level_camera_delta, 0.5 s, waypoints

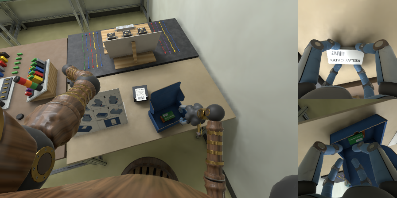R 239 844 362, -23 91 35, -70 -40 59, 48, tips 0 -33 178, 33 0 179, 0 34 179, -34 0 179. L -538 1000 634, 0 100 0, 66 0 -75, 71, tips 0 46 178, 45 4 177, -4 -45 177, -48 -4 178. Base. Camera 1019, 0 87 50, 100 0 0

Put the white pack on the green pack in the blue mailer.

R500500500500500500499t500500500i500500500m501501500r500501500 L500456499500500500485t500490496i489487496m511511496r516513494 B500500500
